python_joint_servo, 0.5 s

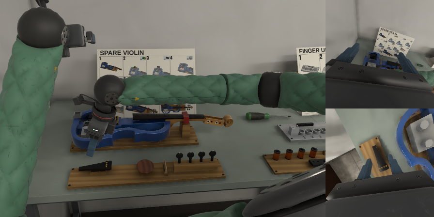R joints 71 7 -80 86 -117 78 21, 785 266 953, 19 26 -95, 83 -56 1, 46. L joints 39 38 -9 123 -131 75 16, 806 291 1283, 85 -39 -36, -40 -92 6, 110. Torso joints 741. Base. Camera 16 451 1503, 77 -43 -47, -48 -88 1
right.servo_j([1.237, 0.115, -1.396, 1.496, -2.045, 1.362, 0.368])
right.gripper.move(0.046)
left.servo_j([0.681, 0.660, -0.160, 2.141, -2.294, 1.310, 0.285])
left.gripper.move(0.110)
torso.move(0.741)
base.move(0.000, 0.000, 0.000)

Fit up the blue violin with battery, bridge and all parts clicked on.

right.servo_j([1.215, 0.122, -1.408, 1.479, -1.994, 1.299, 0.149])
